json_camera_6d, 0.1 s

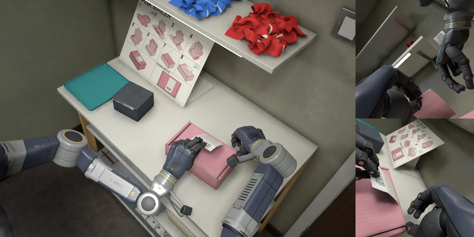R 193 95 992, -9 44 90, -18 -89 42, 12, tips 15 33 124, 24 60 125, 6 60 125, -10 40 66, -21 39 60. L 72 84 973, 58 -39 72, -20 78 59, 0, tips 15 -42 123, 23 -53 125, 7 -52 125, -10 -42 56, -22 -42 51. Base. Camera 925, 4 -65 -76
{"right": {"position": [0.193, 0.095, 0.992], "rotation": [-0.979, 0.126, -0.159, -0.182, -0.891, 0.416], "gripper": 0.012, "thumb": [0.015, 0.033, 0.124], "index": [0.024, 0.060, 0.125], "middle": [0.006, 0.060, 0.125], "ring": [-0.010, 0.040, 0.066], "little": [-0.021, 0.039, 0.060]}, "left": {"position": [0.072, 0.084, 0.973], "rotation": [0.790, 0.488, -0.371, -0.204, 0.780, 0.592], "gripper": 0.000, "thumb": [0.015, -0.042, 0.123], "index": [0.023, -0.053, 0.125], "middle": [0.007, -0.052, 0.125], "ring": [-0.010, -0.042, 0.056], "little": [-0.022, -0.042, 0.051]}, "base": [0.000, 0.000, 0.000]}

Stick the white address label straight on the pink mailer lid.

{"right": {"position": [0.193, 0.095, 0.992], "rotation": [-0.979, 0.126, -0.158, -0.182, -0.890, 0.417], "gripper": 0.013, "thumb": [0.015, 0.033, 0.124], "index": [0.024, 0.061, 0.125], "middle": [0.007, 0.060, 0.125], "ring": [-0.010, 0.040, 0.067], "little": [-0.021, 0.039, 0.060]}, "left": {"position": [0.078, 0.087, 0.971], "rotation": [0.782, 0.496, -0.378, -0.208, 0.779, 0.592], "gripper": 0.000, "thumb": [0.016, -0.054, 0.119], "index": [0.022, -0.046, 0.122], "middle": [0.005, -0.044, 0.121], "ring": [-0.010, -0.041, 0.057], "little": [-0.021, -0.042, 0.051]}, "base": [0.000, 0.000, 0.000]}
